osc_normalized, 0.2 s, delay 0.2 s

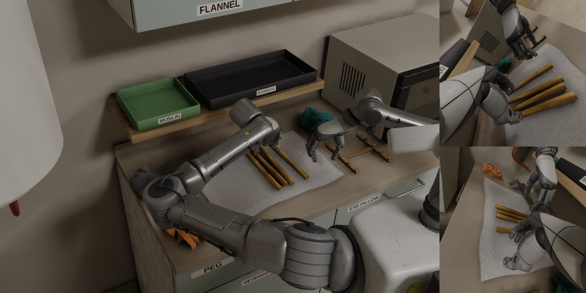R 637 -73 65, 0 1 -100, 26 97 1, 45, tips 14 20 134, 25 82 135, 6 82 135, -12 82 131. L 684 121 103, 23 6 -97, -45 89 -6, 49, tips 13 -18 134, 25 -84 136, 6 -84 135, -11 -84 131. Base. Camera -419 521 996, 78 -18 -61, -23 -97 -1

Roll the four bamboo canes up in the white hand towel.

[-0.004, -0.039, -0.028, 0.004, -0.007, -0.041, 0.10, 0.000, 0.000, 0.000, 0.000, 0.000, 0.000, 0.000, 0.000, 0.000, 0.000, 0.000, 0.000, 0.135, -0.164, -0.047, 0.005, -0.037, 0.049, 0.06, 0.000, 0.000, 0.000, 0.000, 0.000, 0.000, 0.000, 0.000, 0.000, 0.000, 0.000, 0.000, 0.000, 0.000, 0.000]
